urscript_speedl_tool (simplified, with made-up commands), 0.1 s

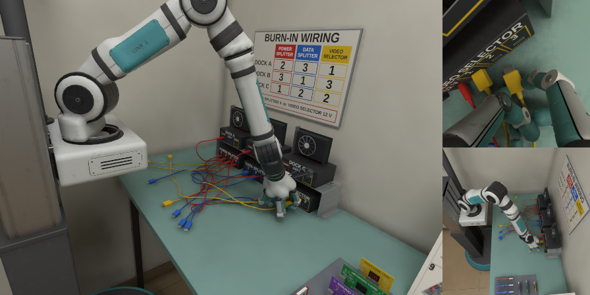R 247 481 738, 40 87 28, -71 49 -50, 39, tips 0 28 100, 17 0 144, 16 22 108, -16 22 108, -14 -4 144. Base. Camera 1305, 2 36 93, 100 -6 0

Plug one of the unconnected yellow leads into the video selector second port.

speedl(in_tool([-0.002, -0.024, 0.015, 0.00, -0.17, -0.30]), a=5)
rq_move(193)
set_thumb([0.000, 0.000, 0.000])
set_index([0.000, 0.000, 0.000])
set_middle([0.000, 0.000, 0.000])
set_ring([0.000, 0.000, 0.000])
set_little([0.000, 0.000, 0.000])
set_base([0.000, 0.000, 0.00])
